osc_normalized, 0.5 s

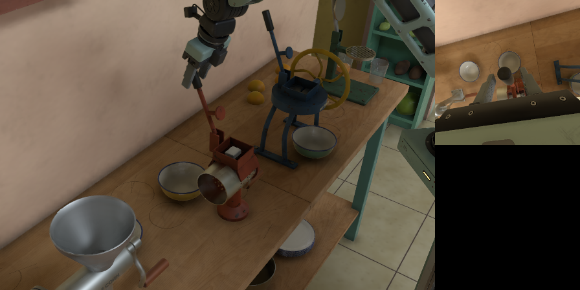R 715 -474 378, 27 -26 -93, -71 -71 -1, 52. Camera 846 587 956, -14 -80 -59, -99 16 2

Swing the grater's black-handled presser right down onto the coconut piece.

[0.001, 0.003, -0.002, -0.014, -0.001, -0.001, 0.66]
